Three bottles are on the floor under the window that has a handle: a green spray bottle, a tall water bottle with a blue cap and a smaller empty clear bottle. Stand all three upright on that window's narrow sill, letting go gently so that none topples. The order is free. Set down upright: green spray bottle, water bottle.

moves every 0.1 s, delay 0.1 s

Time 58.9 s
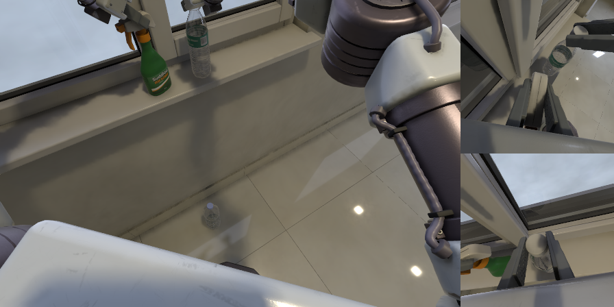C557 R469571416454556569583500556032e536531313 L443573397538575554582500443024e383532309

hold
hold
hold
hold
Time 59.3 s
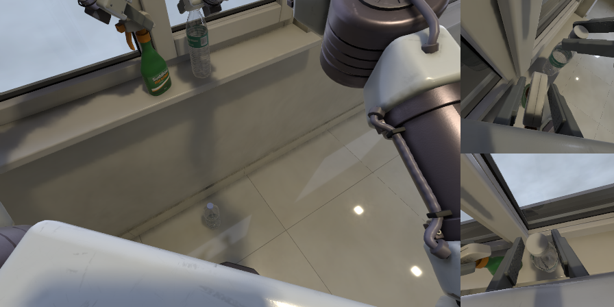C557 R469571416454556569583500556051e536531313 L443574397538575554582500443041e383533310

R502499496501500500517 L500499497500500500526
R503498494 L497497492
R506497492500500500500 L493495486
R507495488 L488494477
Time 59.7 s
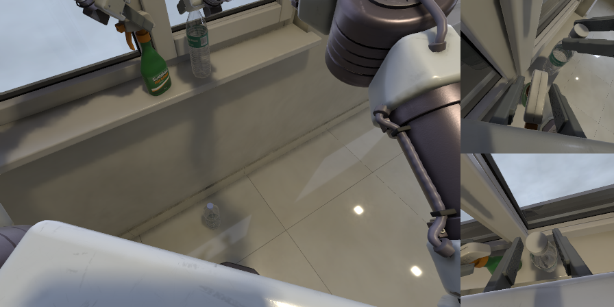C557 R470571416454556569583500556059e537531313 L442573396538575554582500443050e382533309

R510493485 L485495470
R510493483 L486502465
R511493482 L489511464
R511495483499500499500 L495524465
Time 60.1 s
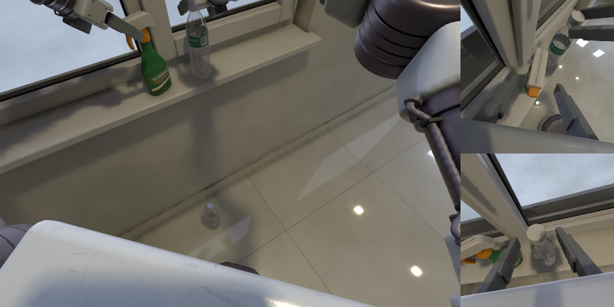C557 R472569412454556569583500556068e546528313 L437573386538574555582500443068e375535301

R512495483498500499500 L500533466
R511496484 L504542468
R510495485498499499500 L507546472
R510496486498499499500 L510549475
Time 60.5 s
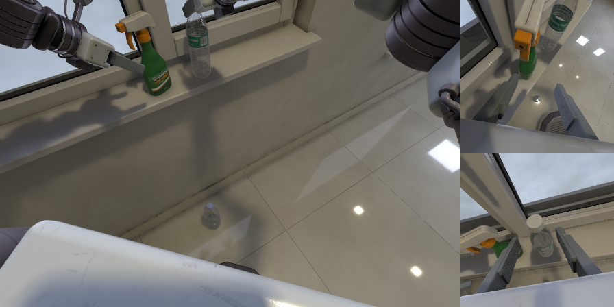C557 R477567405455557568583500556068e554525313 L437588372538575555582500443068e369542291

R509496487498500499500 L512550478
R508498487498500499500 L513552480
R508497488498500499500 L514552482499501500500
R507498489498500499500 L514551484
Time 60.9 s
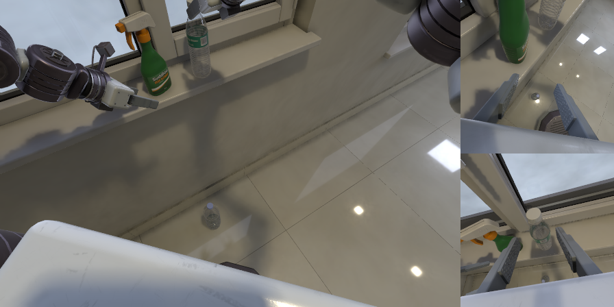C557 R480566401455560566583500556068e559523312 L440606365538575554582500443068e366547287

R507498489498500499500 L515551486e505510511
R507499489498500499500 L516553487
R507499490498500499500 L516552489
R507499490 L517552489
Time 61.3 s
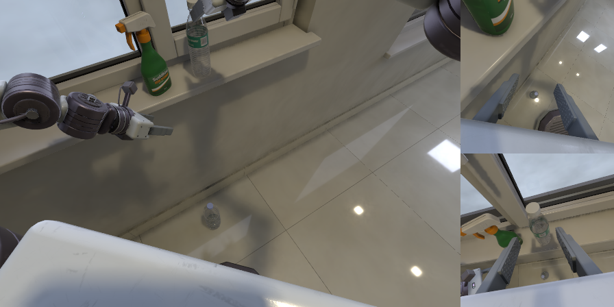C557 R482566397456562565583501556068e562521311 L447629359538575553582500442068e368552291

R506499491498499499500 L517552491
R506500491 L518552492501501500500
R505501492 L518553493
R505501492499500500500 L518552494e523532522
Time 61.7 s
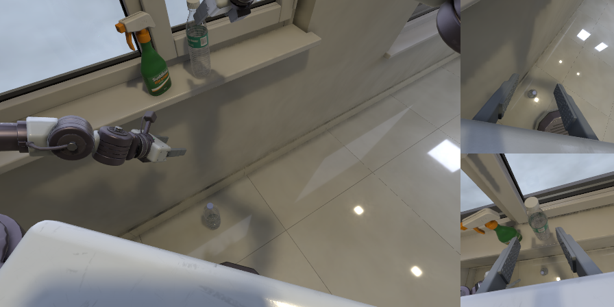C557 R485566394456564563583501556068e564520310 L453651356539575553581500442068e373561298

R505501493 L519552494e525533521
R504502494499500499500 L519552495e527536518
R504503495 L518552494501501499500e528539513
R502503495 L517552494
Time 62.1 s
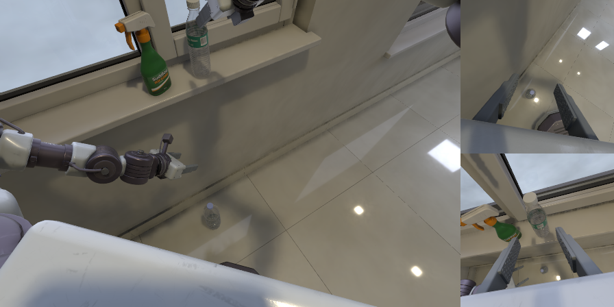C557 R486567392457565562583501556068e566520309 L460672354539575553581500441068e382574306

R502504496499500500500 L516553493
R502504497 L514552493501500500500
R502504498 L512551492
R502504498 L509548492
